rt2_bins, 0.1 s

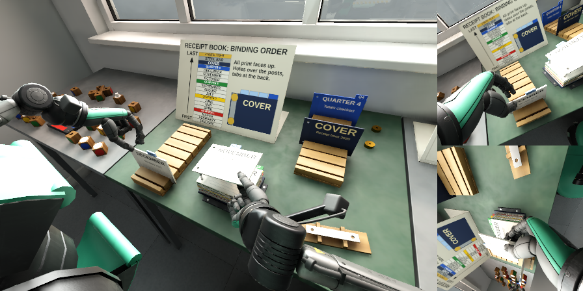R 370 210 866, 58 81 -8, 5 -13 -99, 0, tips 15 40 124, 24 53 125, 6 53 125, -10 42 56, -22 41 51. L 298 508 891, 3 -26 -96, -99 -14 0, 14, tips 15 -33 124, 24 -61 125, 7 -61 125, -10 -40 66, -21 -39 60. Base. Head 38 36. Camera 152 54 1239, 52 50 -70, 60 -79 -12

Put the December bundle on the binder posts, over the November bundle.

0 128 128 128 128 128 128 255 128 128 128 128 128 128 128 128 128 128 128 128 128 128 128 128 128 128 128 128 128 218 128 128 128 128 128 128 128 128 128 128 128 128 128 128 128 128 128 128 128 128
